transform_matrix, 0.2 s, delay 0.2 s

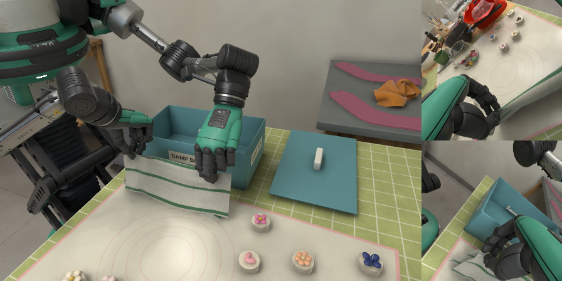R 375 5 101, 0 1 -100, -21 98 1, 0, tips 15 40 123, 24 53 125, 7 54 124, -10 43 56, -22 42 51. L 570 46 102, 0 1 -100, -21 98 1, 0, tips 17 -43 122, 23 -58 125, 6 -56 123, -10 -43 56, -22 -42 51. Base. Camera 848 -298 458, -53 66 -53, 80 60 -5
right matrix: -0.977 -0.214 0.001 0.375 -0.214 0.977 0.006 0.005 -0.002 0.005 -1.000 0.101; gripper: 0.000; thumb: 0.015 0.040 0.123; index: 0.024 0.053 0.125; middle: 0.007 0.054 0.124; ring: -0.010 0.043 0.056; little: -0.022 0.042 0.051
left matrix: -0.978 -0.209 -0.002 0.570 -0.209 0.978 0.005 0.046 0.000 0.006 -1.000 0.102; gripper: 0.000; thumb: 0.017 -0.043 0.122; index: 0.023 -0.058 0.125; middle: 0.006 -0.056 0.123; ring: -0.010 -0.043 0.056; little: -0.022 -0.042 0.051
base: 0.000 0.000 0.000

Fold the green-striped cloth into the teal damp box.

right matrix: -0.977 -0.214 -0.002 0.373 -0.214 0.977 0.005 0.013 0.001 0.005 -1.000 0.196; thumb: 0.017 0.056 0.117; index: 0.022 0.046 0.122; middle: 0.006 0.045 0.120; little: -0.021 0.042 0.051
left matrix: -0.978 -0.208 -0.004 0.569 -0.208 0.978 0.006 0.054 0.003 0.007 -1.000 0.196; thumb: 0.017 -0.055 0.116; index: 0.022 -0.048 0.121; middle: 0.006 -0.050 0.120; ring: -0.011 -0.043 0.056
